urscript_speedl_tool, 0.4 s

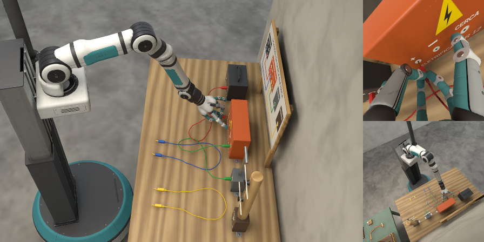R 271 1531 1237, 73 68 -4, -68 73 3, 3, tips 0 -3 138, 89 -29 145, 12 5 142, -12 5 142, -89 -29 145. Base. Camera 1600, 4 79 61, 100 -5 0

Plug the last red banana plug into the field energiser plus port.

speedl(in_tool([0.001, -0.013, 0.015, 0.00, -0.01, -0.02]), a=5)
rq_move(255)
set_thumb([0.000, 0.000, 0.000])
set_index([0.000, 0.000, 0.000])
set_middle([0.000, 0.000, 0.000])
set_ring([0.000, 0.000, 0.000])
set_little([0.000, 0.000, 0.000])
set_base([0.000, 0.000, 0.000])
